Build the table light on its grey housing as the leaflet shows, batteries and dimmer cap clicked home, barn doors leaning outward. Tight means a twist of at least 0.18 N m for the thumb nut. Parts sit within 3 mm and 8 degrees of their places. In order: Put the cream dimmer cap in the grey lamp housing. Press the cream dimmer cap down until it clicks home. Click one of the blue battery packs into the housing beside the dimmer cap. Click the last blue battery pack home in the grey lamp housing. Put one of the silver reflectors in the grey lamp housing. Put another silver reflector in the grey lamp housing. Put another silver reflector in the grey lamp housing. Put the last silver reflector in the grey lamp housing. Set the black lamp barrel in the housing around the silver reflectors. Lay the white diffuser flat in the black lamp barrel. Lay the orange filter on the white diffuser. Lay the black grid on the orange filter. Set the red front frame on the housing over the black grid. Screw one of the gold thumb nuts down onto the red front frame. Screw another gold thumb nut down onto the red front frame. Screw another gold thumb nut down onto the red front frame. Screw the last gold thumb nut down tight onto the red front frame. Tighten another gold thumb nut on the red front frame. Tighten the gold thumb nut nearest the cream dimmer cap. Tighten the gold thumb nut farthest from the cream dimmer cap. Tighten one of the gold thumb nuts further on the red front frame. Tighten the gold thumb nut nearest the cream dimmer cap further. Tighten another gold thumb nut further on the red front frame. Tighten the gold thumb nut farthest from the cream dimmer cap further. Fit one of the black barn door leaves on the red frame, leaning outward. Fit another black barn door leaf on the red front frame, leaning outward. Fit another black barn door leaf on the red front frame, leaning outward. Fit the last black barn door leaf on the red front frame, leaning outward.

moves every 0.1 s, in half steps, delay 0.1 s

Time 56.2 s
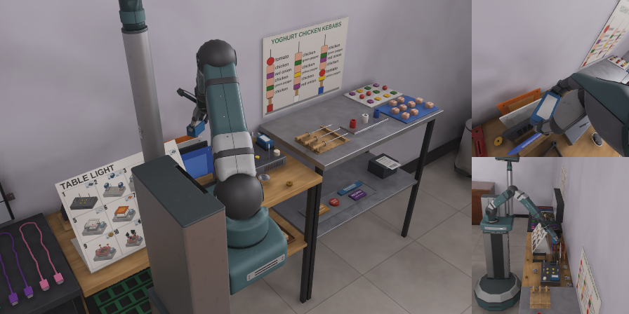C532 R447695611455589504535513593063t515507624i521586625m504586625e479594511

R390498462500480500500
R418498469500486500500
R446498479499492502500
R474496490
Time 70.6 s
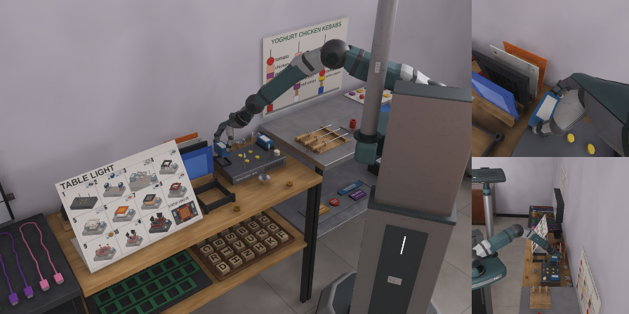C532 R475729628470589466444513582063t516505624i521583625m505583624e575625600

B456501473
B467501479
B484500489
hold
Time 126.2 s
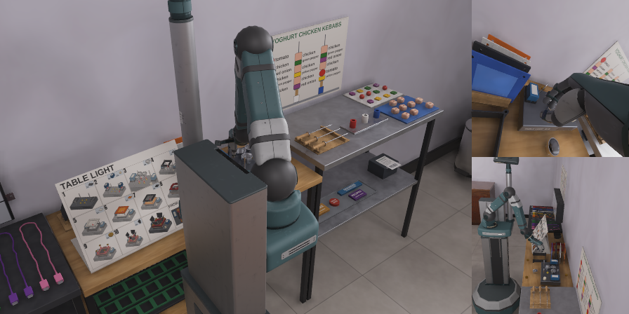C532 R488715596487597521494478597013t515533624i523561625m506561625e505590523

hold
hold
hold
hold
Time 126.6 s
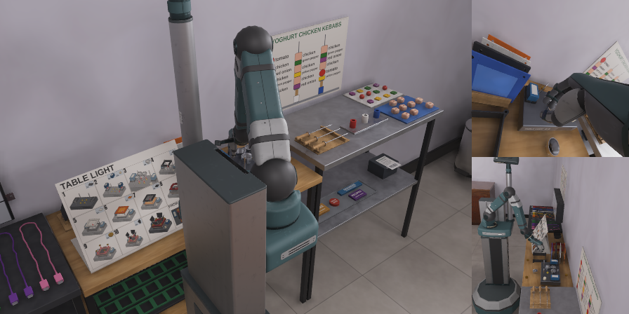C532 R487715596487597521494478597013t515533624i523561625m506561625e505590523

R513508501501502498500 B500500500
R531520505499504497500
R558540508498508495500
R583556511498510490500
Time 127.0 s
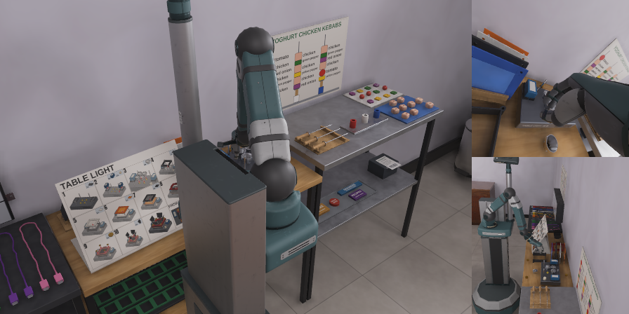C532 R494720597490597521497479598013t515533624i523561625m506561625e508593526

R598566511496512489500
R600570507496512489500
R584576503498510490500
R565576501499508493500
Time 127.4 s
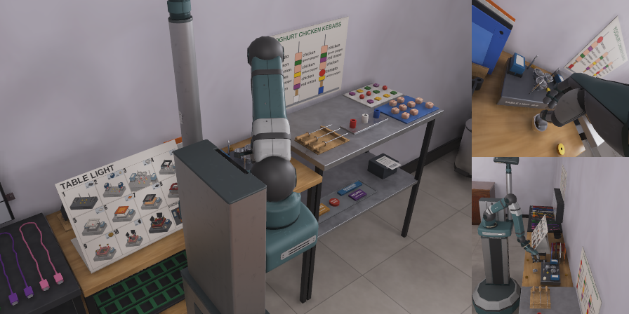C532 R511732598498598519503481598013t515533624i523561625m506561625e514600534

R539560502
R518538499
R505520498
R503508499
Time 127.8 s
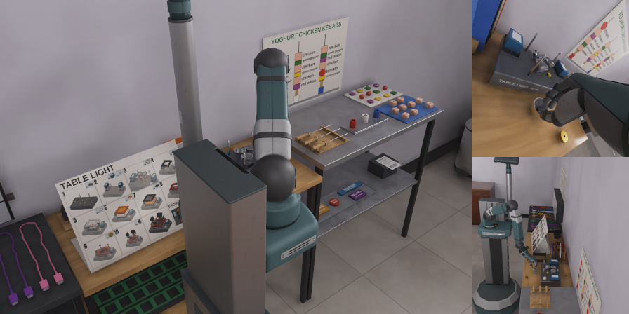C532 R518744598501598518505482598013t515533624i523561625m506561625e519611541

hold
hold
hold
R500514500498500499500
R500528500
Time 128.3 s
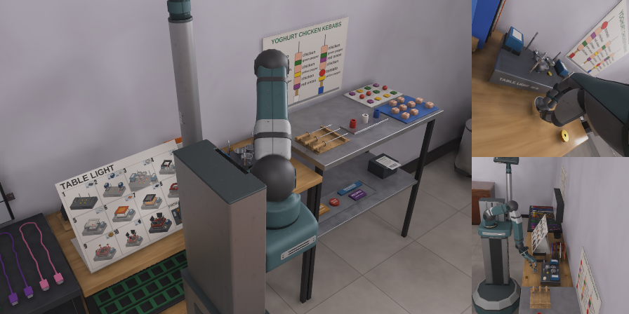C532 R518744598501598519505481598013t515533624i523561625m506561625e519612542

R500532500
R501528498
R500516500
hold
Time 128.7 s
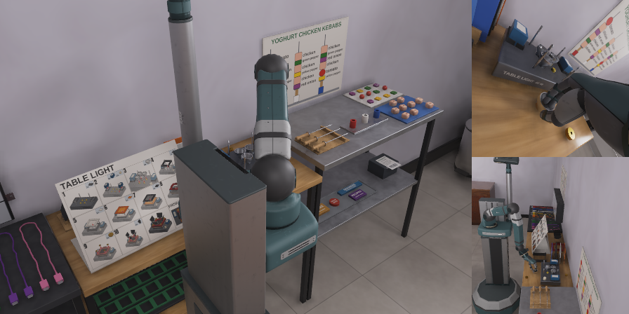C532 R518750598501598518505482598013t515533624i523561625m506561625e519617545

hold
hold
Rt500503500i500496500m500496500
hold
Ri500495500m500496500
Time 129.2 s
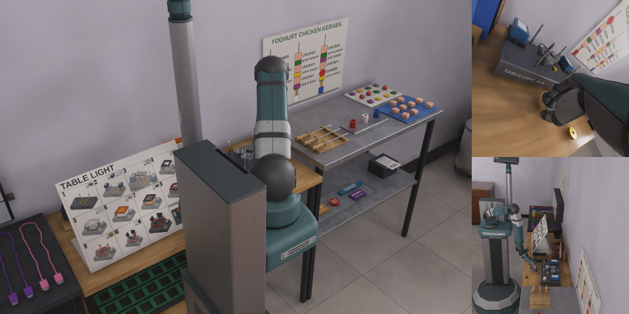C532 R518751599501598518505482598008t515535624i524559625m506558625e519617545

Rt500503500i500495500m500496500
Ri500495500m500496500
Rt500503500i500495500m500500501
Rt501503499i500498499m500499499
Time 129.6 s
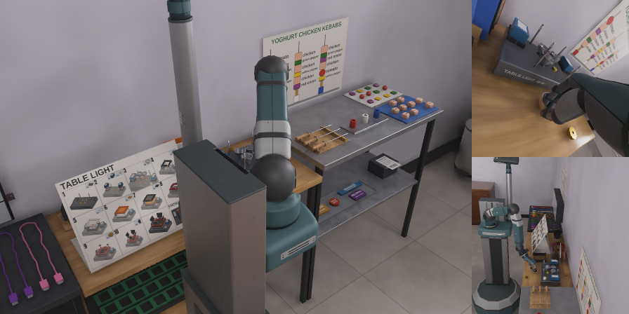C532 R518751599501598518505482598004t515536624i524555626m507555625e519617545

Rt502510496i499496497m499495497
Rt502517493i498493496m499492495
Rt502518493i498492497m499491496
hold
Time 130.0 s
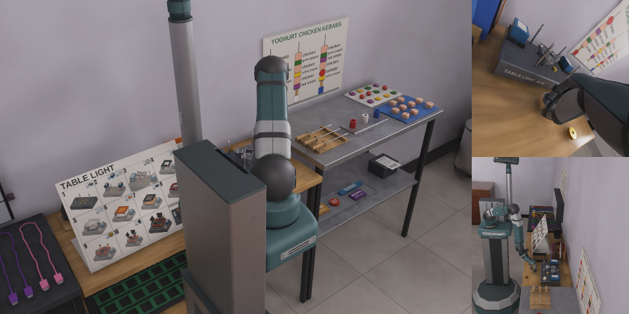C532 R518751599501598518505482598001t515538623i524554625m506554624e519617545

Rm499493497
R500498500
R500492500
R499474502500500500500
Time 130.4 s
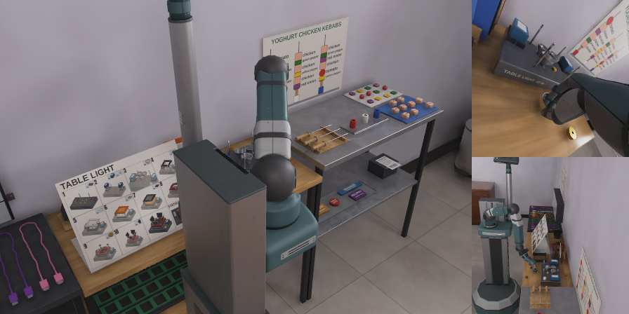C532 R518750599501598518505482598001t514538623i524554625m506553624e519617545

R499450508
R497426516
R495408526500498500500
R494404539
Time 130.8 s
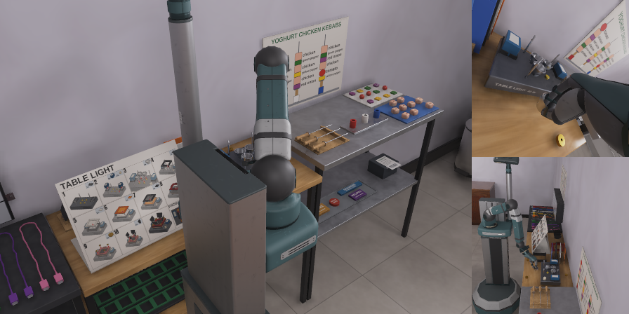C532 R517739601501598518504482598001t514538623i524554625m506554624e519609540

R492416553500498500500
R487442573500496500500
R482472590498496499500
R481498592500496500500i498491496m500494497
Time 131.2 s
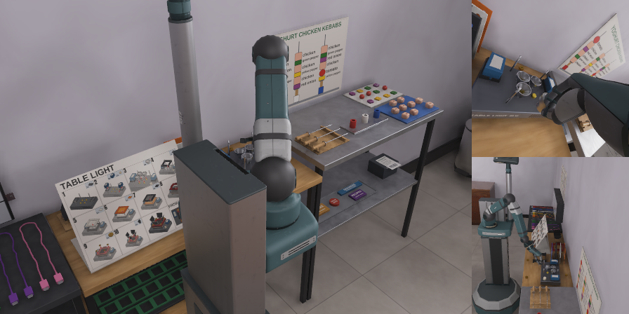C532 R515723614501598518502482598001t514538623i524554625m506554624e517599533

R484522576500496500500
R489532550
R496532524
R499522508t503513495i499493497m499495497
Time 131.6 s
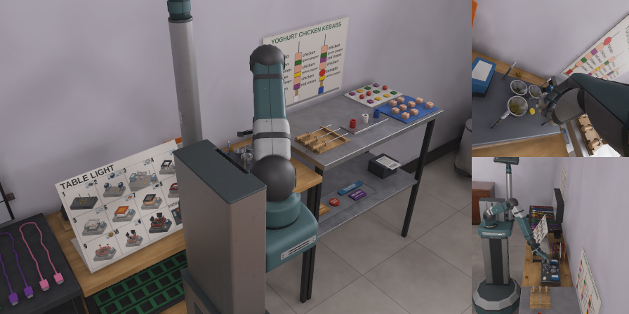C532 R512728628500599517500483599001t514538623i523553625m506554624e516609540

R500512500t502510497i499495498m500496498
hold
hold
R500500500m499496498
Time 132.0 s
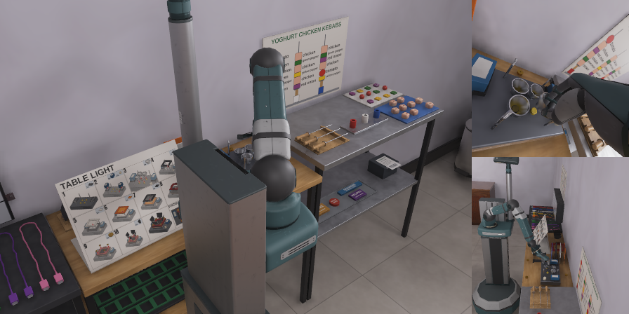C532 R512730628500598517500483598001t515538623i524554625m507554624e516610541

hold
hold
hold
R499510497504500500500
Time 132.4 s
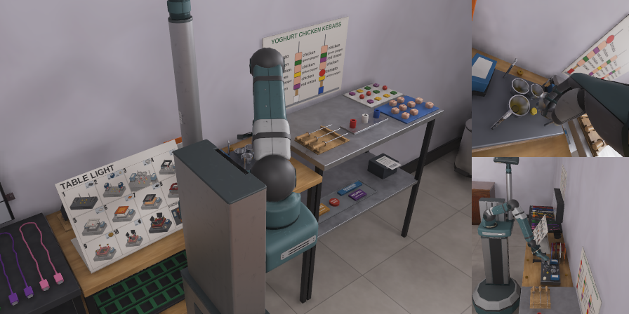C532 R512730628500598517500483598001t514538623i524554625m506554624e516610541

R499522497506500501500
R499536497509500500500
R498540499511500500500
R499534497
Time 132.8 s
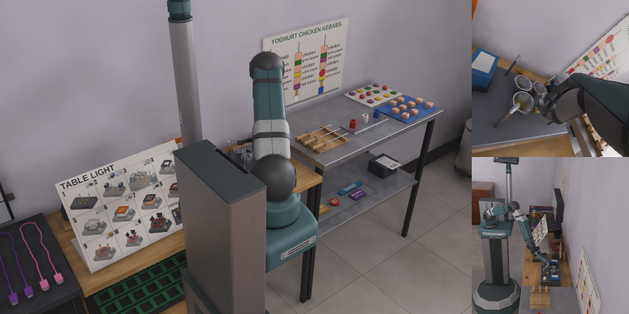C532 R512736628500597523500477597001t514538623i524554625m506554624e515615544

R501522498
R500510500
R500504500
hold
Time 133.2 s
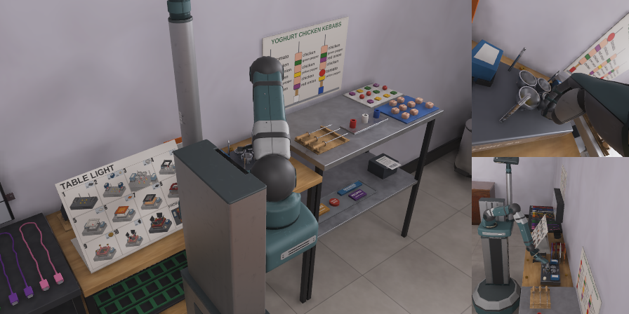C532 R512739628500597524500476597001t514538624i524554625m506554624e515618545

hold
Rt503512496
hold
hold
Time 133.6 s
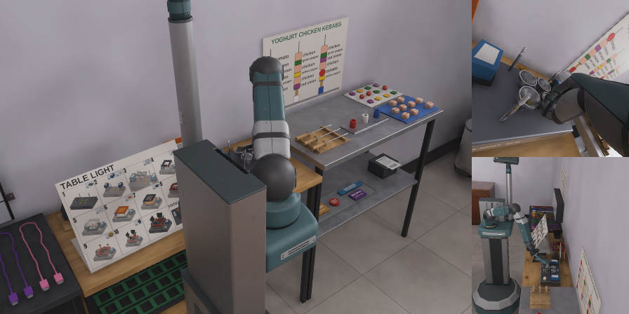C532 R512739628500597524500476597001t515538624i524554625m506554624e515618545

Rt501506498i499497499m500498499
Rt499500500i500499500m500499500
Rt500498500i500502500m500502500
Rt500497500i500504500m500504500
hold
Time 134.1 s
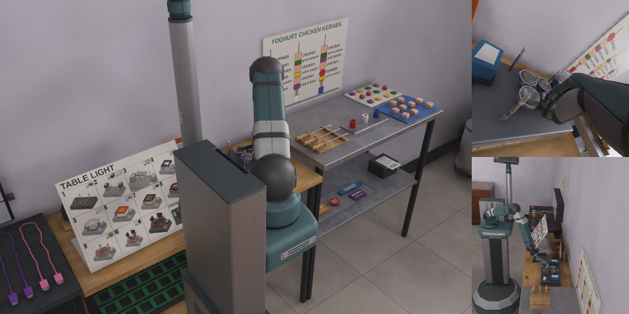C532 R512740628500597524500476597004t514536624i524555625m506555624e515618545

Rt500498500i500502500
Rt500499500i500503500m500502500
Rt501499500
R500492500m500502501
R500480500t501499501
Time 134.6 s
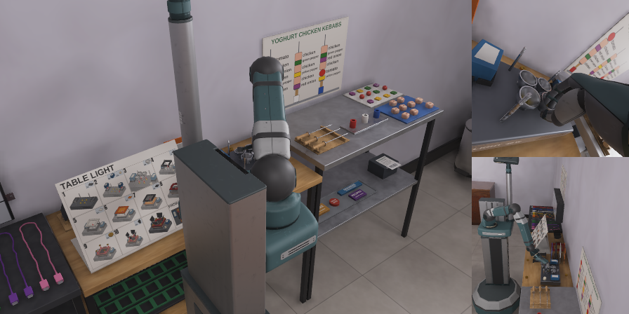C532 R512740628500597524500476597010t514534624i523560625m506559624e515618545

R500468500
R500458500
R501464498
R500478500
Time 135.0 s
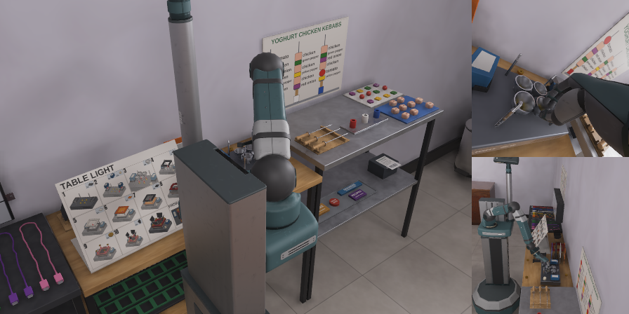C532 R512734628500597524500476597012t515533625i523560625m506560625e515613543

R500492500
hold
hold
hold
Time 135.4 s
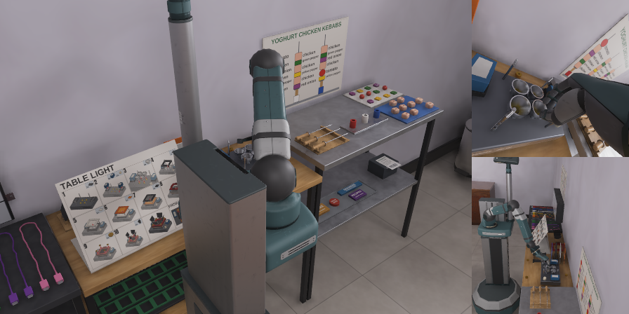C532 R512731628500597524500476597012t515533625i523560625m506560625e515611542

Rt500498500i501504501m500501500
Rt500483502i502522501m500513501
Rt499459499i500547495m500537500
Rt499443488i498558484m499554491
Rt500449481i496541485m498553483
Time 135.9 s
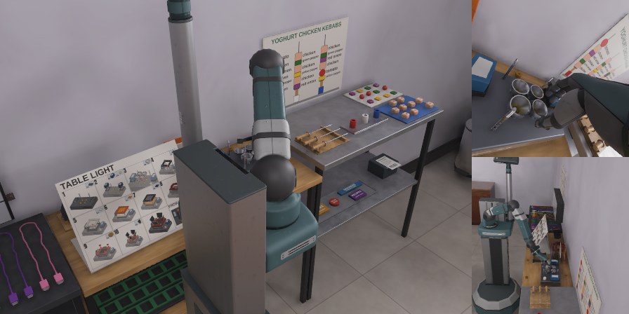C532 R512731628500597524500476597069t515505626i525595625m507585627e515611542

Ri497525486
Rt501487489m498516489
hold
hold
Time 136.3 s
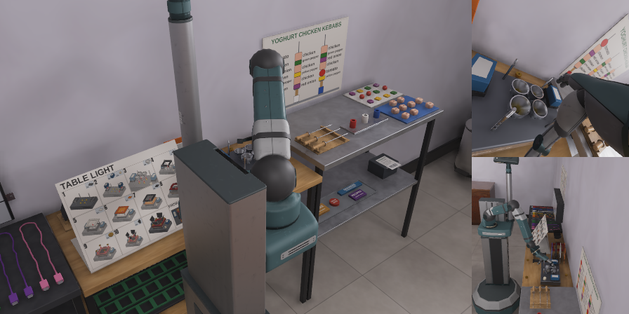C532 R512731628500597524500476597096t515464607i521629608m504629608e515611542

R494496484500498500500t500505505i500494505m500496504
R486492463499496497500t500504505
R474486431497492497500m500496504
R465484406495490496500t500501501i500498501m500501500
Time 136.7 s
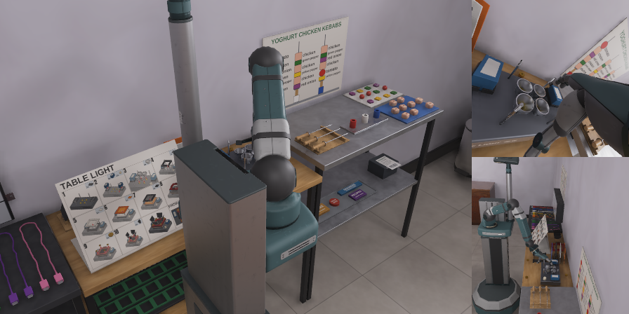C532 R510730623501597524498476597096t515468611i521624612m504626612e515609540

R460480388495488496500t500503501i500496502m500499500
R455480384494484495500t500501500i500499500m500498501
R442484395492478492500t500502501i500498501m500498501
R423488413490472489500t500507504i500495502m500497501
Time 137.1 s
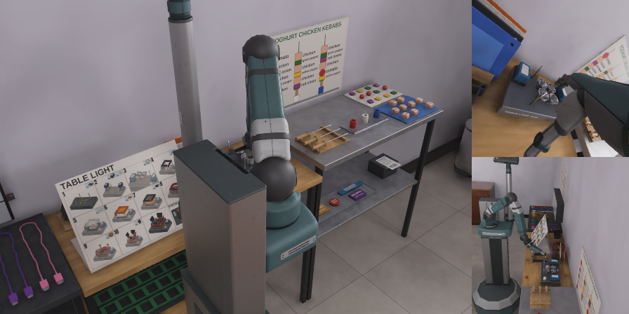C532 R501726600502598521487480597096t515470612i521622613m504625613e511598532

R399496437486464487500t500512507i500491504m500495502
R382506456485458485500t500512507i500492504
R383528463487458485500t500494497i500507497m500502500
R392552463489462486500
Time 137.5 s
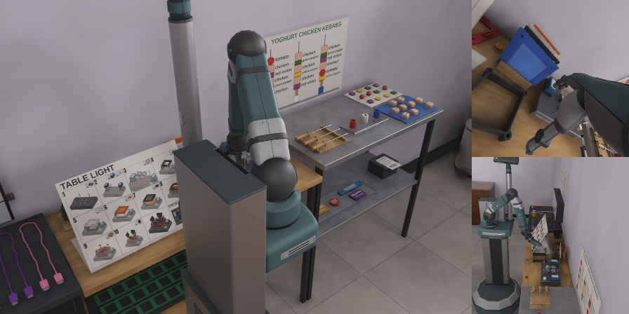C532 R481726587508599514460490591096t515481619i521614617m504620614e501593526

R416574467491470490500i500508496
R440582473494478493500m500501500
R466568483497488497500
R484544493498494499500
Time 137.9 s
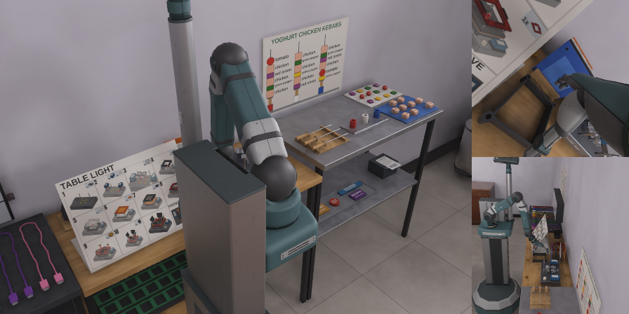C532 R467741581513599510443499582096t515470613i521623613m504624614e490603531

R493522497
hold
hold
hold
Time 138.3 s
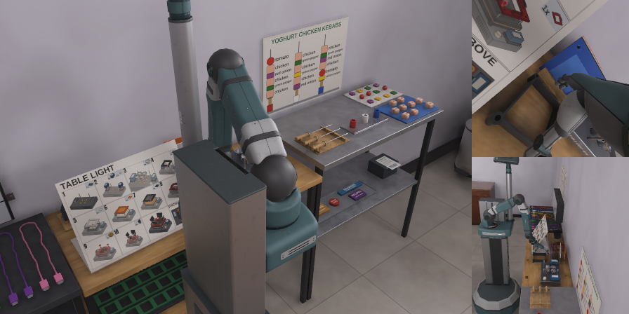C532 R465745581513599510442499581096t515470613i521623613m504624614e487608534

R501500498
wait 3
R500512500
R503524499
R503532499
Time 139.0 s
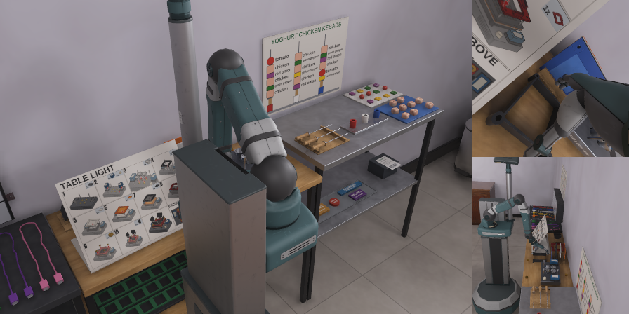C532 R465747580513599510442499581096t515470613i521623613m504624614e487610535

R501530498500500500500
R501518498
hold
R500500500
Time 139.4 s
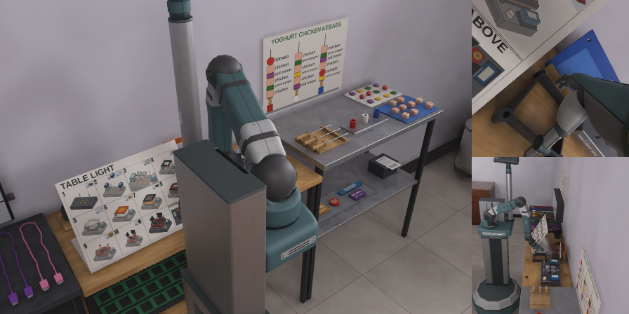C532 R466752580513599510442500581096t515470613i521623613m504624614e486613537

hold
Rt500505503i500494504m500495504
hold
Ri500495504m500495504
Ri500496503m500495503
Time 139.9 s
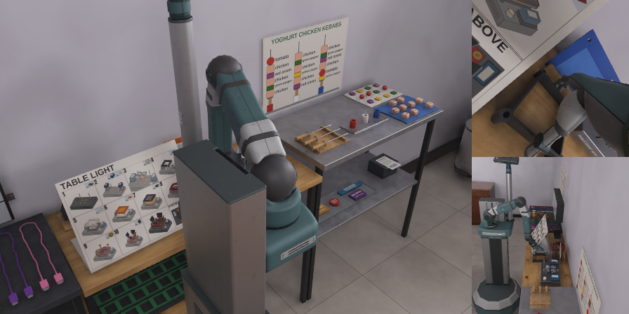C532 R466752580513599510442499581096t515474615i521618616m504620617e486613537

Ri500495503m500495503
Rt500502501i500494503m500495503
Rt500503502i500495503m500495503
Rt500504503m500495503
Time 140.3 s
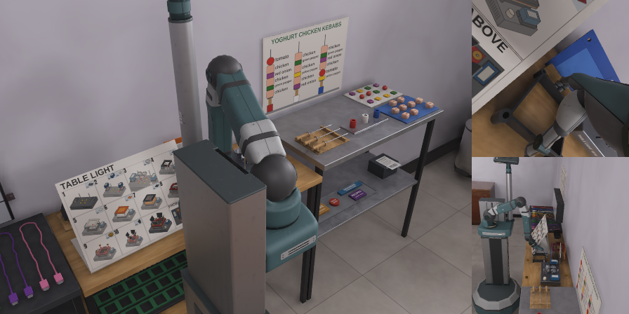C532 R466752580513599510442499581096t515476616i521613620m504614621e486613537

Rt500504503i500501500m500495503
Rt500499499m500495502
Rt500500499i500498501m500499500
Rt500510503i500492503m500497500
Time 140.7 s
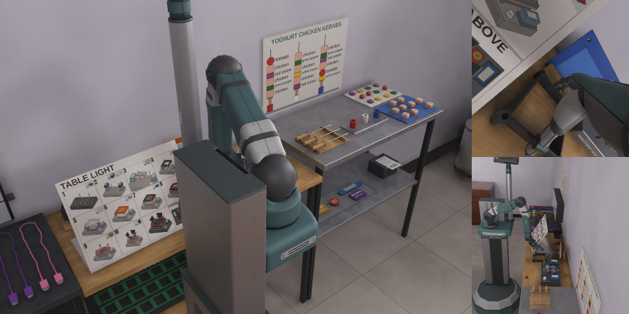C532 R466752580513599510442499581096t515477618i521613620m504610624e486613537

Rt500520506i500486504m500494500
Rt500526507i500483505m500491502
Rm500490502
Ri499483505
R500500500t501522505
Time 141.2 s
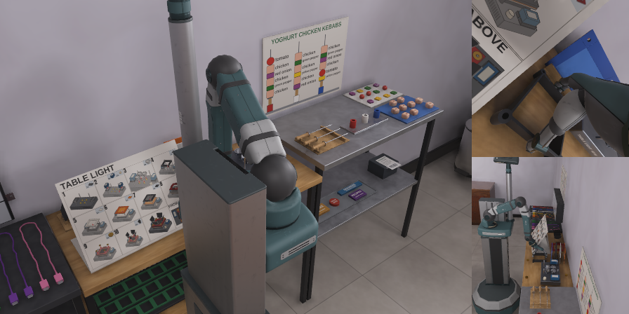C532 R466752580513599510442500581096t515482620i521611621m504610624e486613537

R500494500i499482505
R502484501
R505460504
R509434509500502500500
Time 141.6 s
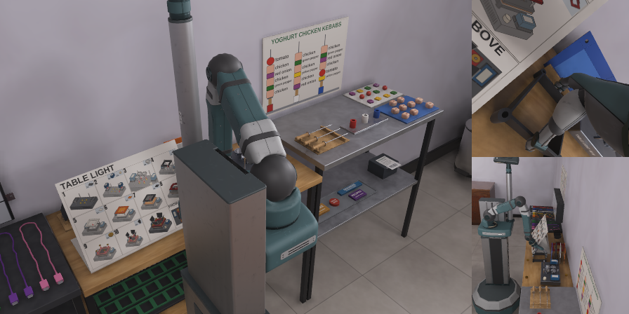C532 R466748581513599510442500581096t516482620i521612621m504610624e487610535

R515410515500506500500
R522394521500506500500
R524386524500506500500t498521504i500481505m500488501
R526384525500508500500
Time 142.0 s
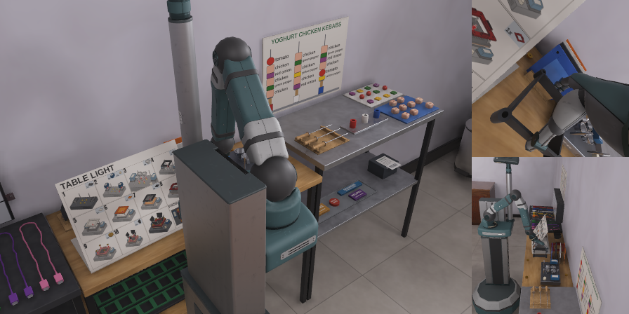C532 R470727584514599510445500584096t516482620i521612621m504610623e494594524

R531390529500510500500
R538404532500510500500
R555432544500514500500
R573460557500518500500
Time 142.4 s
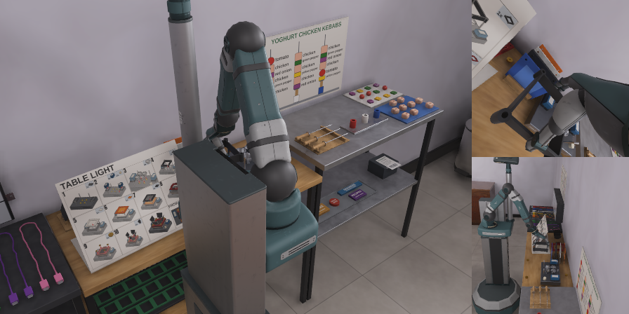C532 R476708590514599509451499587096t516482620i521611621m504610623e500585515

R591484567500522500500
R598494570500522500500
R600498564500522500500t498520504m501488502
R596500556501520498500
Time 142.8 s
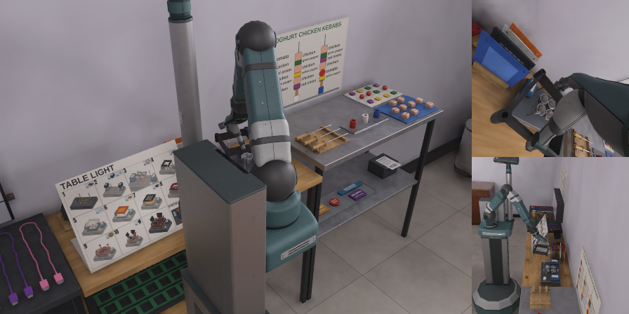C532 R494705604515599506465500594096t516482620i521611621m504610623e507585517

R574500540501514498500
R549500524501510498500
R526500510
hold
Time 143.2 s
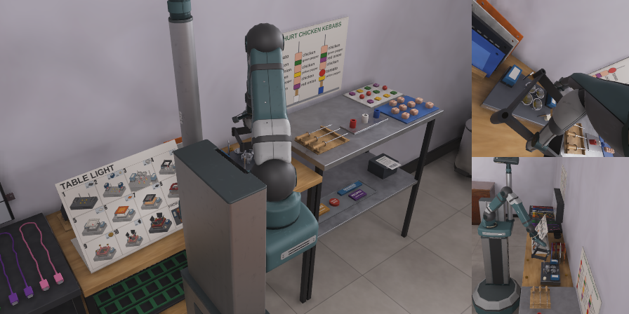C532 R508705611516599504474500597096t515482620i522611621m505610623e513588522

hold
hold
R500498500 B501500500
B508500498
B522500496
